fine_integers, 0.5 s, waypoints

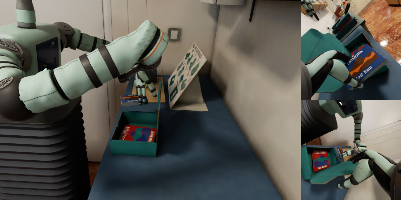R 510 -271 1144, 28 31 -91, -41 90 18, 71, tips 13 -2 105, 17 81 106, 3 81 105. L 465 -13 981, -1 2 -100, -26 96 2, 66, tips 12 2 105, 18 -76 106, 4 -77 105. Base. Camera 533 -883 1382, -2 91 -42, 100 4 2
51026,-27070,114369,-5368,27169,3595,7082,1281,-236,10471,1750,8099,10567,345,8114,10508,46472,-1332,98146,4171,-31080,-257,6603,1193,171,10524,1797,-7644,10556,376,-7739,10508,0,0,0

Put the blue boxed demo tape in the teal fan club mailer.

51002,-27118,114376,-5369,27168,3596,7102,1287,-230,10473,1749,8117,10564,344,8144,10530,47249,-13388,97397,314,-31383,-193,5085,1293,-1245,10722,1690,-6730,10586,405,-7057,10488,-3,1,-1
